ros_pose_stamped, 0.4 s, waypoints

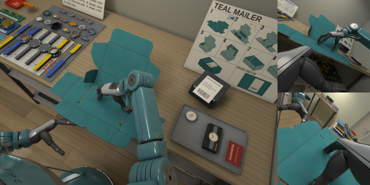R 459 -20 16, -7 4 -100, -4 100 4, 96, tips 15 -11 122, 21 105 125, 4 106 126. L 263 39 3, 13 -96 -25, -99 -14 1, 96, tips 16 12 123, 20 -105 124, 4 -106 125. Base. Camera 208 -257 652, 47 21 -86, 47 -88 4
right_pose: {position: {x: 0.4586, y: -0.0203, z: 0.0159}, orientation: {x: 0.020, y: -0.999, z: -0.020, w: 0.034}}
right_gripper: {position: 0.0960}
right_thumb: {thumb_x: 0.0148, thumb_y: -0.0110, thumb_z: 0.1220}
right_index: {index_x: 0.0210, index_y: 0.1046, index_z: 0.1246}
right_middle: {middle_x: 0.0037, middle_y: 0.1063, middle_z: 0.1258}
left_pose: {position: {x: 0.2633, y: 0.0387, z: 0.0033}, orientation: {x: 0.599, y: -0.517, z: 0.460, w: 0.403}}
left_gripper: {position: 0.0960}
left_thumb: {thumb_x: 0.0156, thumb_y: 0.0123, thumb_z: 0.1227}
left_index: {index_x: 0.0197, index_y: -0.1051, index_z: 0.1244}
left_middle: {middle_x: 0.0041, middle_y: -0.1062, middle_z: 0.1253}
base: {forward: 0.0000, left: 0.0000, turn_left: 0.000}

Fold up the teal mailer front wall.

right_pose: {position: {x: 0.4569, y: -0.0235, z: 0.0030}, orientation: {x: 0.015, y: -0.999, z: -0.010, w: 0.039}}
right_gripper: {position: 0.0871}
right_thumb: {thumb_x: 0.0155, thumb_y: -0.0070, thumb_z: 0.1228}
right_index: {index_x: 0.0212, index_y: 0.1056, index_z: 0.1243}
right_middle: {middle_x: 0.0027, middle_y: 0.0973, middle_z: 0.1268}
left_pose: {position: {x: 0.2938, y: 0.0377, z: 0.0545}, orientation: {x: 0.634, y: -0.549, z: 0.411, w: 0.357}}
left_thumb: {thumb_x: 0.0156, thumb_y: 0.0125, thumb_z: 0.1228}
left_index: {index_x: 0.0222, index_y: -0.1067, index_z: 0.1235}
base: {forward: -0.0007, left: 0.0000, turn_left: 0.000}
